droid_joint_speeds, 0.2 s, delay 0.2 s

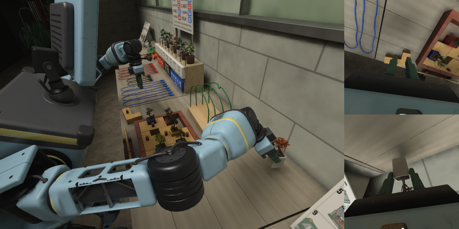R joints 135 25 -115 65 -107 59 -113, 773 -257 100, 61 -19 -77, 31 95 0, 42. L joints 129 72 -71 118 106 -111 -123, 409 360 189, 0 -2 -100, 12 -99 2, 23. Torso joints 355. Base. Camera 330 -582 601, 21 80 -56, 95 -31 -8

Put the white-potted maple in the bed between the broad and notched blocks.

[0.00, 0.00, 0.00, 0.01, 0.00, 0.00, 0.00, 0.71, 0.00, 0.00, 0.00, 0.00, 0.00, 0.00, 0.00, 0.79, 0.000, -0.062, 0.001, 0.00]
